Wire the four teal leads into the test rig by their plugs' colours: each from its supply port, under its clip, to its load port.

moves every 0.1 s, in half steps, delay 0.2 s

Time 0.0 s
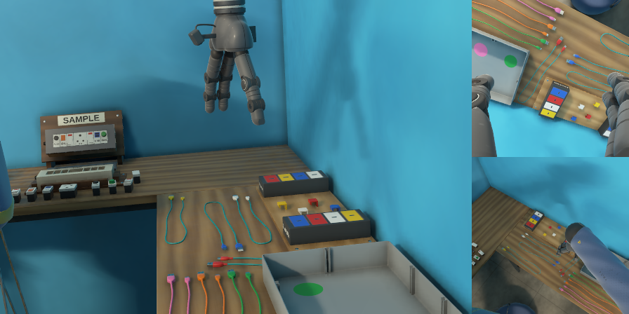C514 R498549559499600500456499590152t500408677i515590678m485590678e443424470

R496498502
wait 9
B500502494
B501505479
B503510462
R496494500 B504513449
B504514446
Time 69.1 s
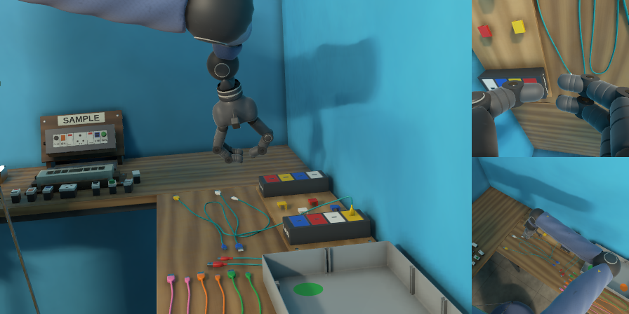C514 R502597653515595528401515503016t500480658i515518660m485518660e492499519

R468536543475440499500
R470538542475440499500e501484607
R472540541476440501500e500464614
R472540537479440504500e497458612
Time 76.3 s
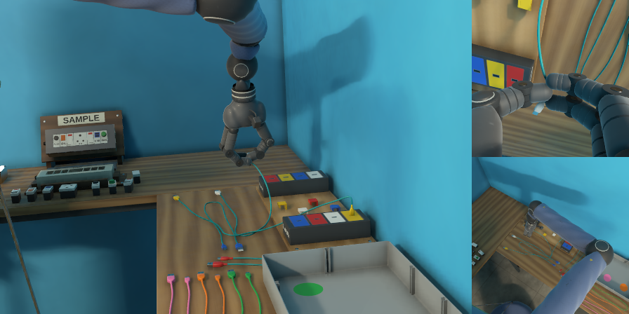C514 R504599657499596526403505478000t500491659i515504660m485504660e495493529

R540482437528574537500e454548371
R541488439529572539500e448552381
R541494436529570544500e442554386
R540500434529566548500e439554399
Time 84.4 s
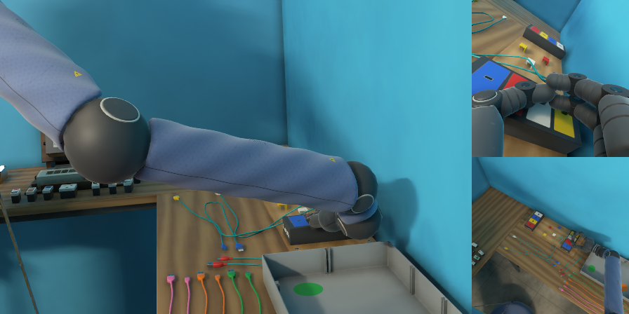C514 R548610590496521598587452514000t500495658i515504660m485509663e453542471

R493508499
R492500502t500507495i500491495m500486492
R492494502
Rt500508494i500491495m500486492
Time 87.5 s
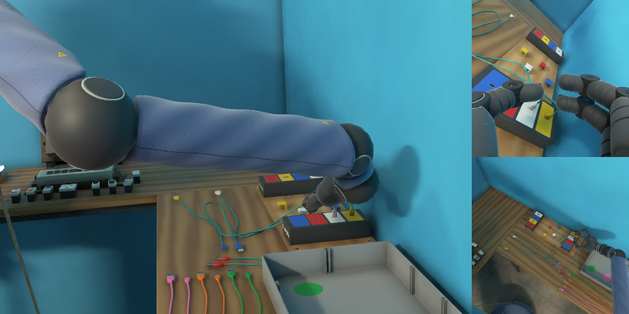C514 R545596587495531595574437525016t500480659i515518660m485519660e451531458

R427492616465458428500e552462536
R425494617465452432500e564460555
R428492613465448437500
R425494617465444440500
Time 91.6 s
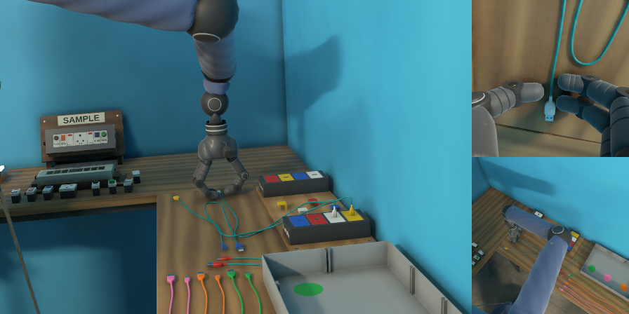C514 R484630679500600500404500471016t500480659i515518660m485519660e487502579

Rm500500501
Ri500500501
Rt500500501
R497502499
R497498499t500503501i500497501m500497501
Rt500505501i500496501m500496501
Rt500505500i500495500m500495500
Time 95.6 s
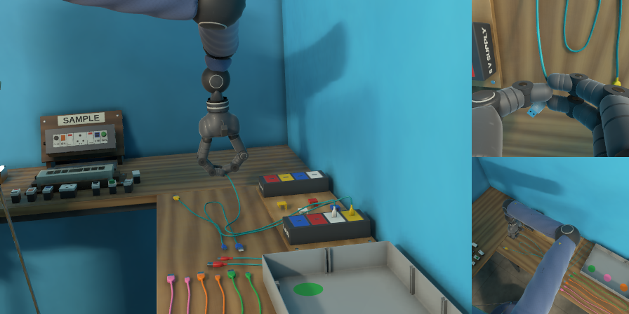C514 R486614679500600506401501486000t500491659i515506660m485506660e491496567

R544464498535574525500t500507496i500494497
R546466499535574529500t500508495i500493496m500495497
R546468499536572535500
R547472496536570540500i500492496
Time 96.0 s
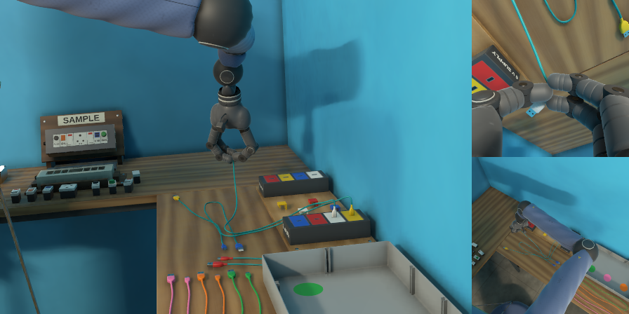C514 R494604679499595531409486539000t500491659i515505660m485506659e492505543

R552476496535568543500
R553480498535564547500e459572424
R554482499536562549500e456572437
R554484499535558554500
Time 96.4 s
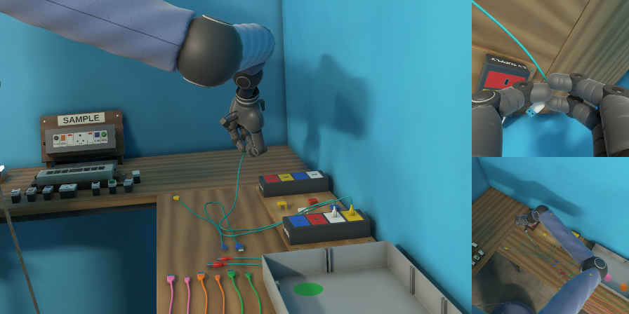C514 R506596679497582557454448572000t500492659i515505660m485506659e486519524

R552486500535554559500
R555488499536550562500
R555492499536546565500
R556494500535542568500
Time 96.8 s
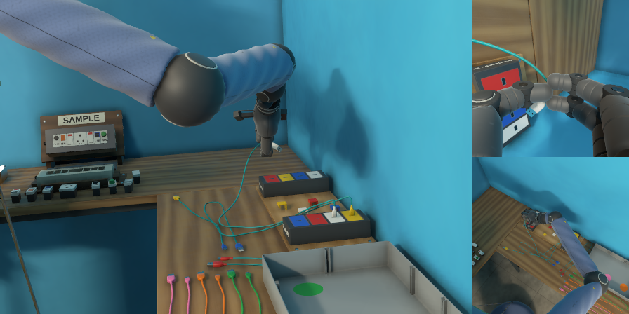C514 R518592679496565576511425565000t500492659i515505660m485505659e477533514

R555496501534538570500
R553496502531532569500
R548496502529526566500
R537498501524520551500
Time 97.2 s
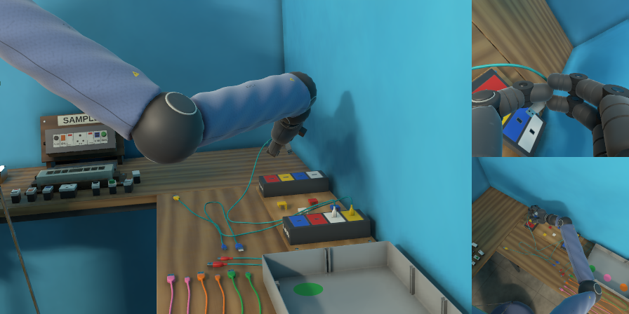C514 R531590679495542591565432535000t500492659i515505660m485505659e467548514

R521498502517512534500e487522522
R508496503508506516500
Ri500493496
Rt500505497i500495498m500498499
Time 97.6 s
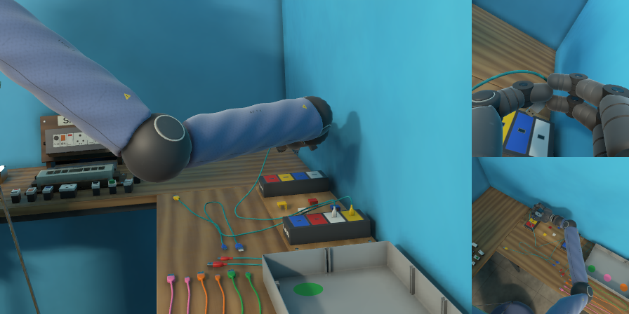C514 R539590679495524597590459515000t500492659i515505660m485505659e462556520

R496498502t500504498i500496498
R496500500501498497500
R481512494507488492500
R466526486514476484500t500504497
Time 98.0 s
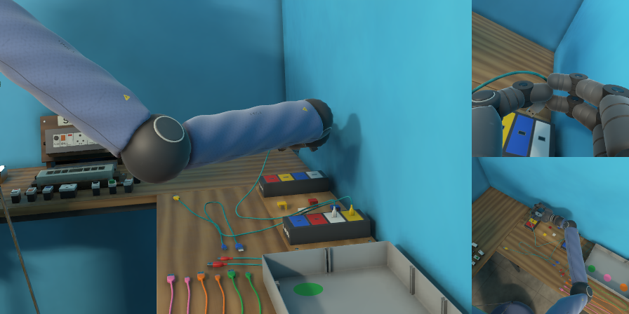C514 R540589679496523597591460513000t500492659i515505661m485506659e462556520

R456536480517470480500
R459534481519470479500t500505496i500495497m500497498
R464532487516472483500t500506496i500494497m500496498
R473528496512478487500t500507495i500494496
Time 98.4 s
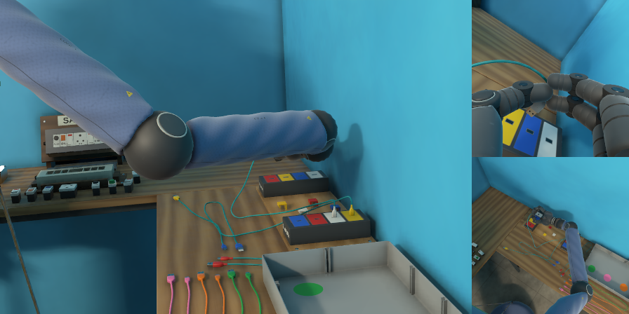C514 R535593677486517598585452520000t500492659i515505661m485506660e464555521

R486520507505488493500t500508495i500493496m500495497
R496516513t500507495m500496497
R499506512499498498500t500504497i500496498m500498499
R497502504
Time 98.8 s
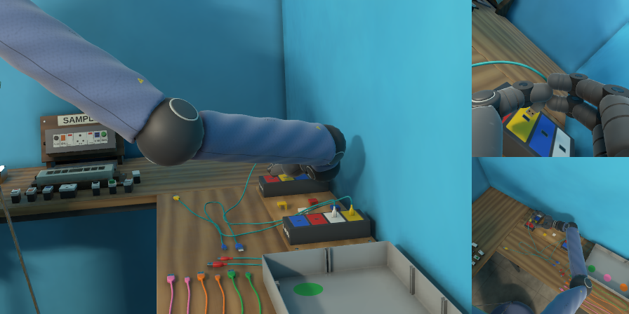C514 R528601675471509595575440529000t500492659i515505660m485505660e468551527

hold
hold
R498498501
hold
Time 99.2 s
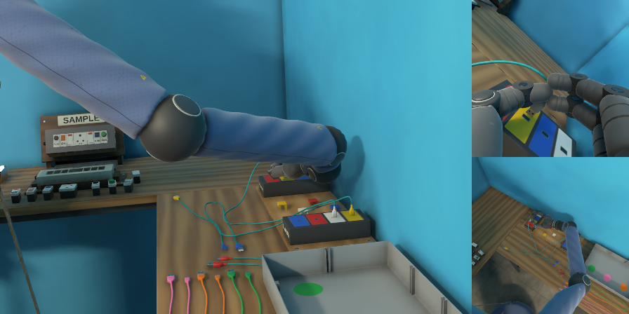C514 R528602676470509595574440529000t500492659i515505661m485505660e469550529

hold
R496500502502502499500
R496504502504504500500
hold
R496502502
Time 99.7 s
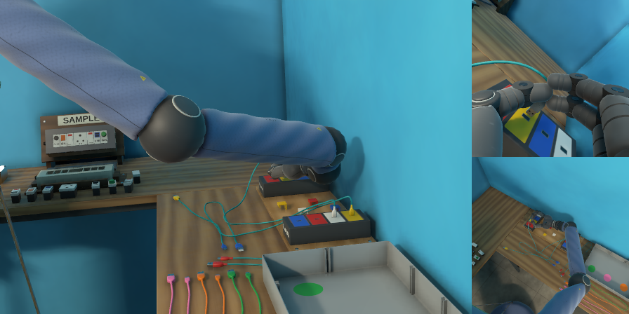C514 R528603676471509595574439528000t500492659i515505661m485505660e469550529

hold
hold
hold
R498500501
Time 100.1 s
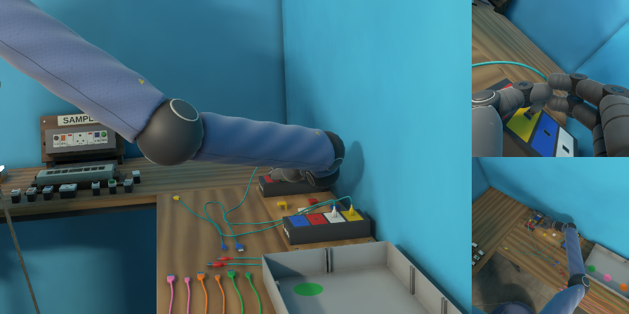C514 R528603676472507596575439527000t500492659i515505661m485505660e467551529

R498502501
hold
hold
hold
hold
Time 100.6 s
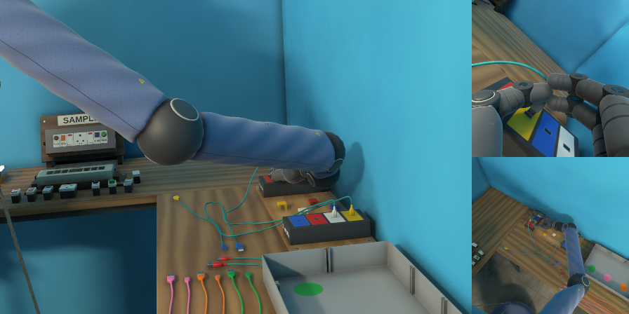C514 R529604676472507596575439527000t500492659i515505661m485505660e468551530

hold
hold
R496496500
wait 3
R500500504
R501502506
R498500505
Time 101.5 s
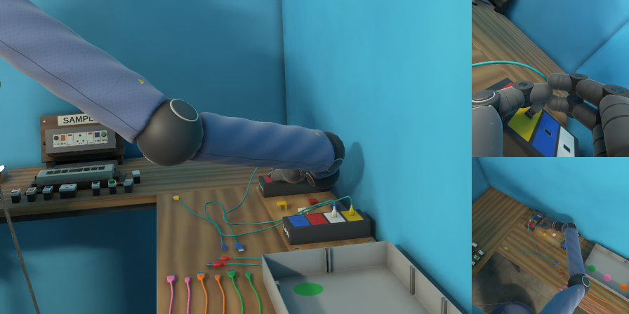C514 R528604676472507596575439527000t500492659i515505661m485505660e467552529

hold
hold
hold
R496498500
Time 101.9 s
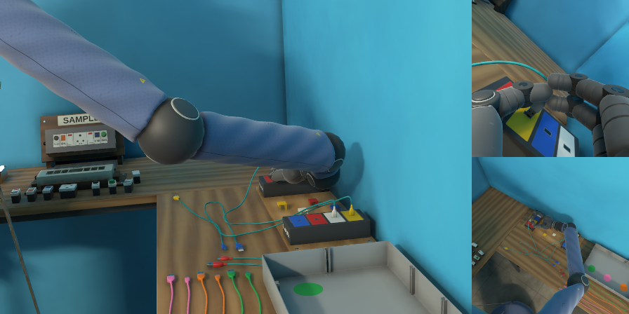C514 R529604677472507596575439527000t500492659i515505661m485505660e468551530

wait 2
R496500502
R496502502
R496504502
hold
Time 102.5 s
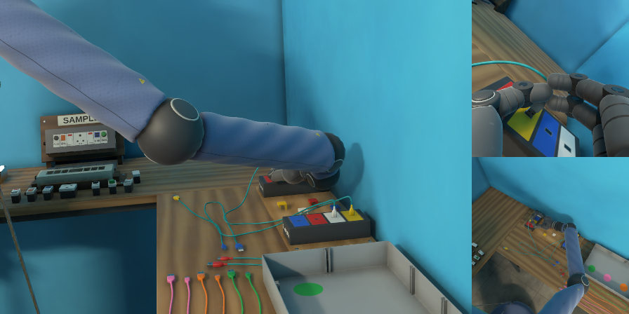C514 R528605677472507596575439527000t500492659i515505661m485505660e468551530

R497500499
hold
hold
R496500505499518498500e468532460
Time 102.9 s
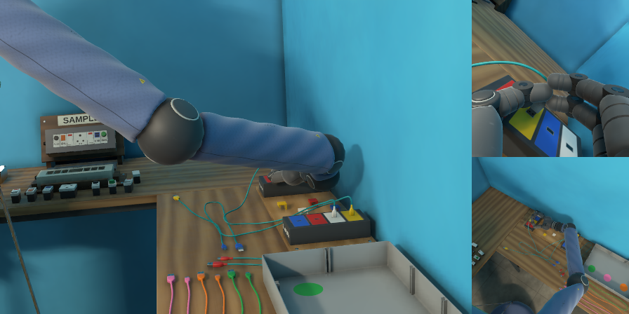C514 R528605677472507596575439527000t500492659i515505661m485506660e468551531

R496500505497536499500e432566420
R493498499498548501500t500504498e410584416
R496496500500550500500
R498496501500540500500t500505497
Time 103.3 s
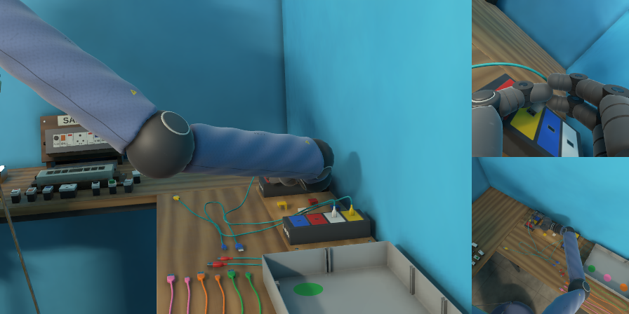C514 R529606677483509598577439519000t500492659i515505661m485506660e461558522

Ri500495497m500497498
hold
hold
R497498499500502500500
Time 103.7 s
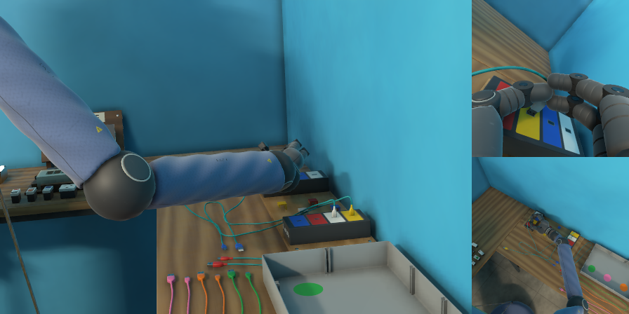C514 R529605677508510599580440499000t500492659i515505661m485506660e447570513

R497498499t500506496i500494497m500497498
R496498502500506500500t500504497i500496498m500498499
R496498502502524499500
R495498503502542499500
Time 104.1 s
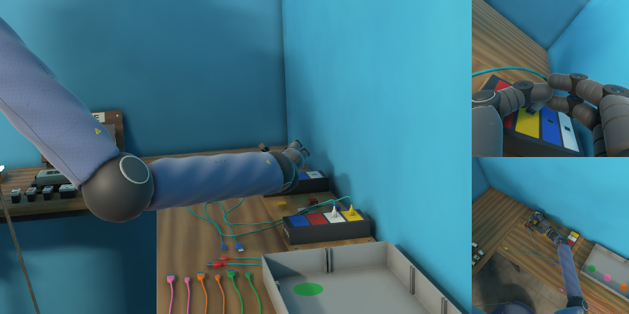C514 R529606677509509599580440498000t500492659i515505661m485505659e446570513

R494498501500550500500t500505497
R496496500500550500500t500506496i500494497m500497498
R497498499502532499500m500496498
Rt500507495i500493496m500495497
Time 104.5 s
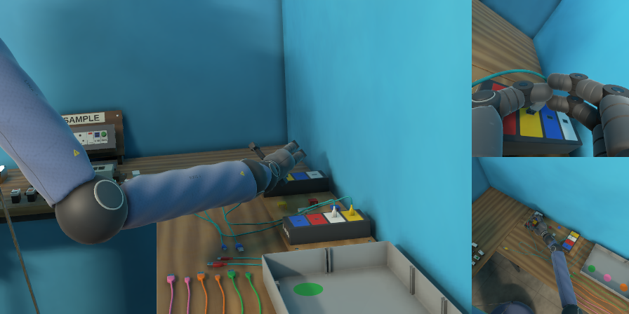C514 R530606677533509594577440479000t500492659i515505661m485506660e432581512

R501498502500504500500t500508495
R499498503t500506496i500494497m500497498
Rt500505497i500495497
R496496502499506498500e496502502
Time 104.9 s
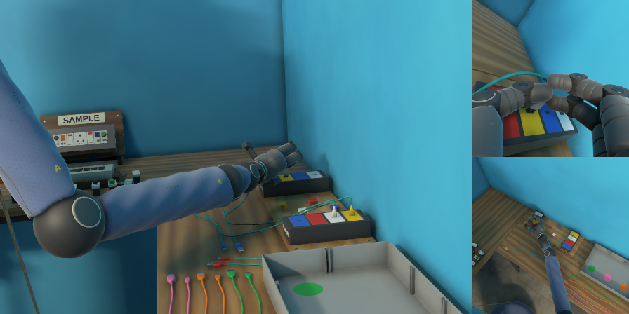C514 R530606676546509589573440468000t500492659i515505661m485505660e424586514

R494496505499524498500t500504498i500496498m500498499e461526520
R492496506502544499500t500504497i500495498e422548549
R490498507502554499500
R493498504500552500500t500505496i500494497m500496498
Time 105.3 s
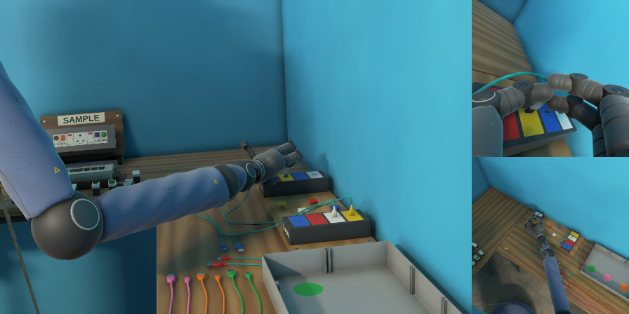C514 R531605676552509585571439463000t500492659i515505661m485505660e420588515

R494500501500534500500t500506496
Rt500507495i500493496m500495497
Rt500508495
R500498500t500506496i500494497m500496498
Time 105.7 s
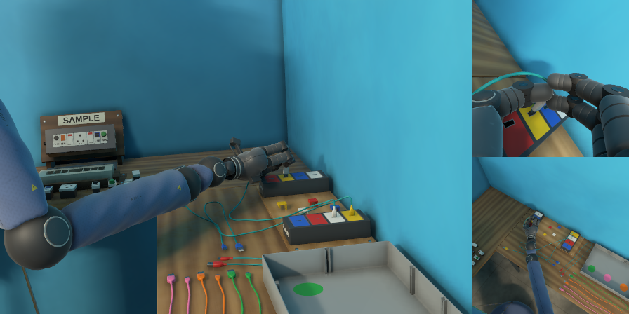C514 R530605677576509565556440443000t500492659i515505661m485505660e404597529

Rt500504497i500496497m500498498
hold
R496494505
R496490505i500495498
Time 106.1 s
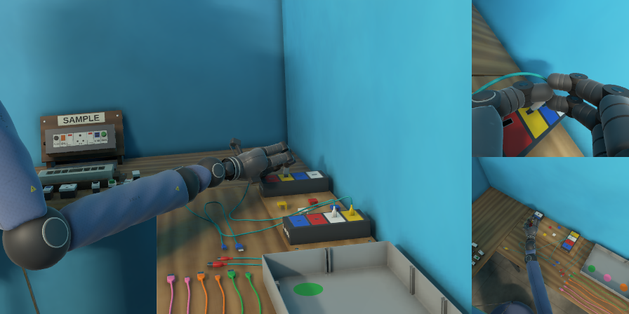C514 R531606676577509564555440442000t500492659i515505661m485505660e403597530

R497488504
R499488503
R499486503m500498499
R498484501
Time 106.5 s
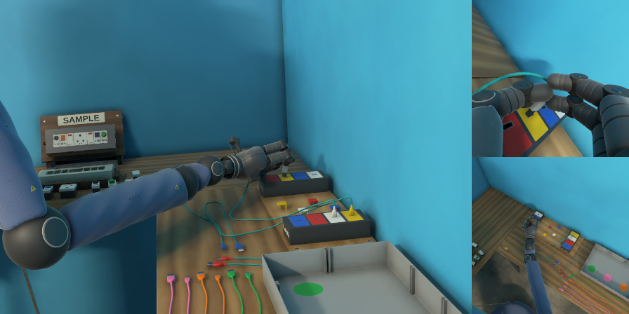C514 R530604677577509564555440442000t500492659i515505661m485505659e403597530

hold
hold
hold
hold
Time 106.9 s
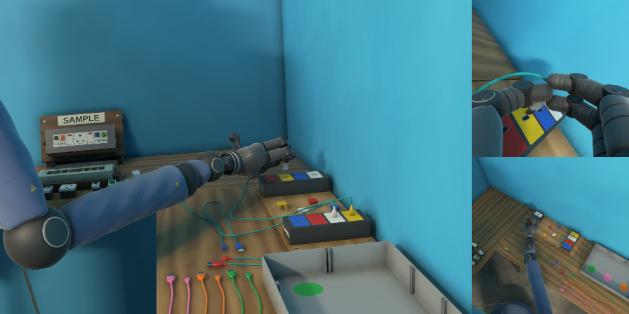C514 R530602677577509564555440442000t500492659i515505661m485505659e404597530

hold
hold
hold
hold
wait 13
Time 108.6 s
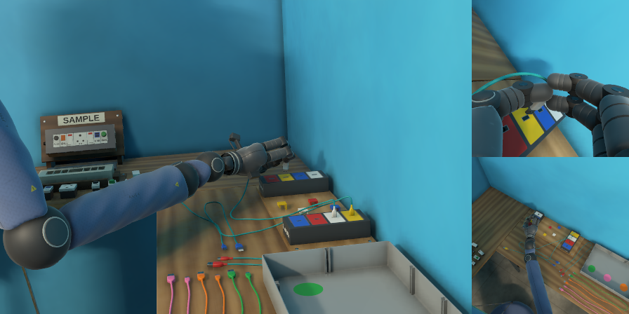C514 R531602677577509564555440442000t500492659i515505661m485505659e404597530

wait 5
R524496503498490501500
R550496506498478501500
R568494506498474501500t500505497e595458471
R564496506498474501500t500506496i500495497m500497498e592454478
R556496505498478501500t500507496i500494497m500496498
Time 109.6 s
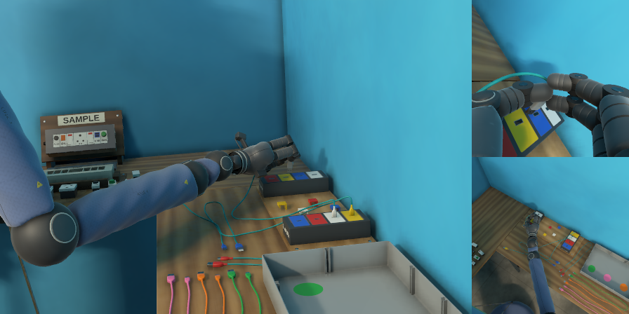C514 R535602677572509569559440446000t500491659i515505661m485505659e410594528

R545500504499482503500t500508495i500493496
R531504504m500495497
R522506504498496501500
R511506503t500509494i500492495
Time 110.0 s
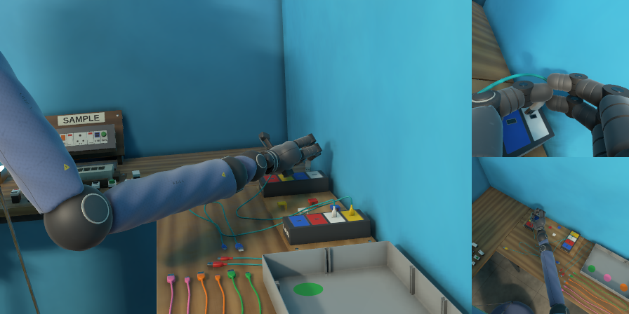C514 R547602679561510579567440456000t500492659i515505661m485505659e425587526

hold
R498500501
Ri500492496
hold
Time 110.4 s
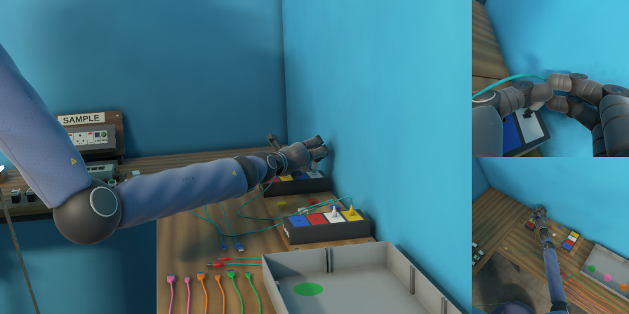C514 R551604679559511580568440458000t500492659i515505661m485505659e428585527

hold
R497498499
R499498498
hold
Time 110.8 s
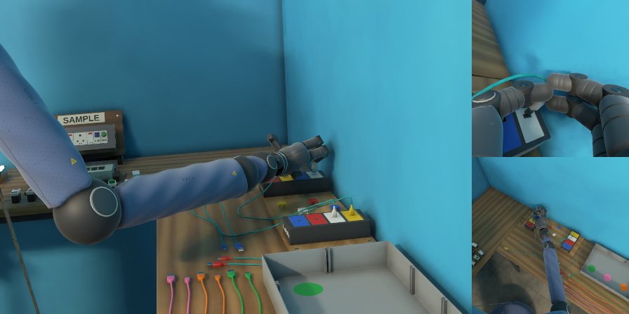C514 R551604679559511580568440458000t500492659i515505661m485505659e428585527

R500498500
hold
hold
R496498502
hold
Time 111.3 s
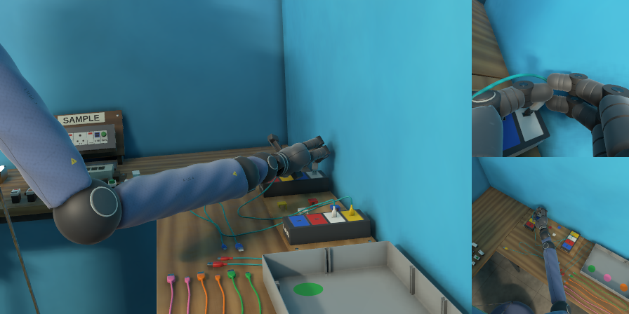C514 R551604679559511580568440458000t500492659i515505661m485505659e428585527

hold
R498500501
R498502501
R496504502
R496504502
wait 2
